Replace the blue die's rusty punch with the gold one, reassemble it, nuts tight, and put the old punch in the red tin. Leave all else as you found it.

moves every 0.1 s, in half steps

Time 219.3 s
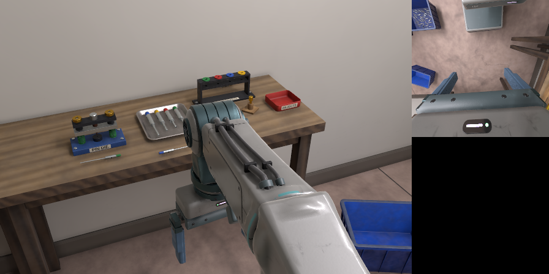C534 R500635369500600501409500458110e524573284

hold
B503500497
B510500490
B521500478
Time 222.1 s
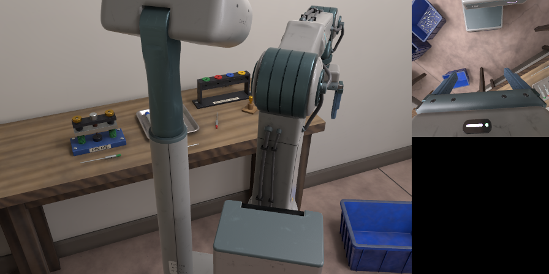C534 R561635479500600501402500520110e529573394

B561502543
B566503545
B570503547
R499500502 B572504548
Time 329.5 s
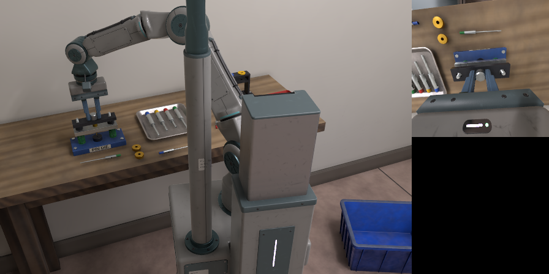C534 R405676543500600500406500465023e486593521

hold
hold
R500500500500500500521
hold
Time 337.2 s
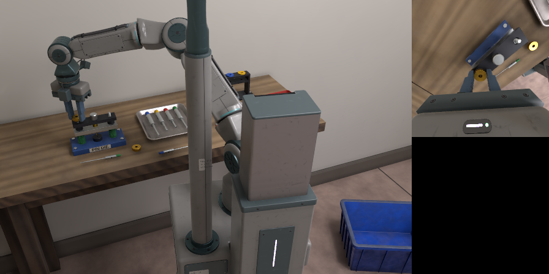C534 R393674538499600500591501458029e480607534

R501508498500626500500
R501508498501626498500
R501508498501626498500
R501508498500626500500
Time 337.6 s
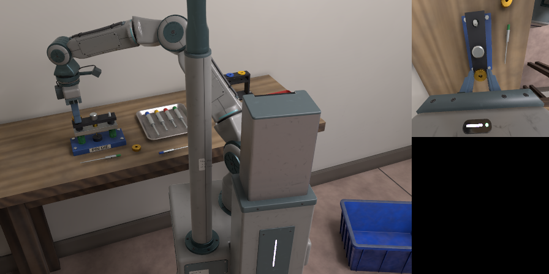C534 R393674538500600500524500403029e479602527

R500506500500626500500e493488475
R500506500500626500500
R500506500500626500500
R500506500501626498500
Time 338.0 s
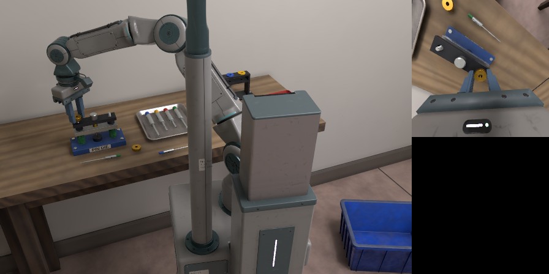C534 R393674538500600500440500420029e477599521

R502506501501626498500
R502506501501626498500
R502506501501626498500
R502506501501628498500e492494477
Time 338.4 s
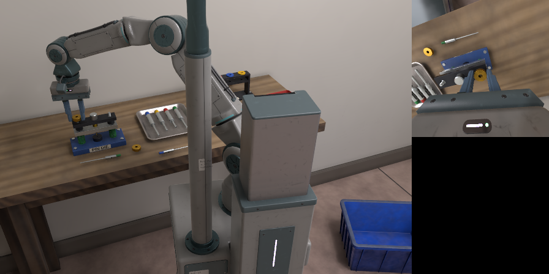C534 R392674538500600500400499496029e475597515

R502506501501628498500
R502506501501626498500
R502504501501626498500
R502504501501626498500
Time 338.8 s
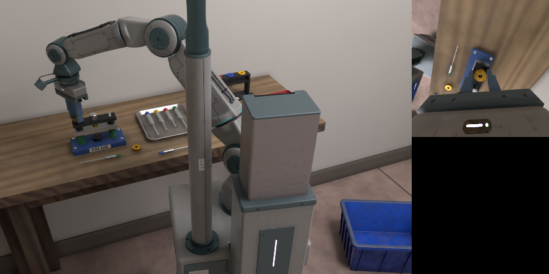C534 R392674538499600500434500575029e473596510

R503504502501626498500
R504504501501618498500
R504504501501578498500
hold
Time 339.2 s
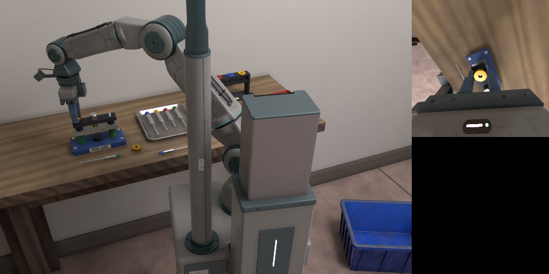C534 R392674538499600500495500600029e471595505

hold
hold
R500500500500500500500
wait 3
R502500501500500500510
R502500501500500500508
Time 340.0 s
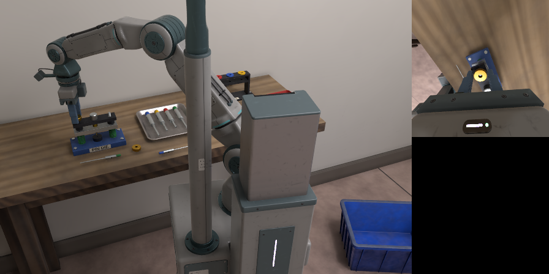C534 R392674538499600500495500600039e471595505

hold
hold
R500500500501482498500
R503502500501438498500
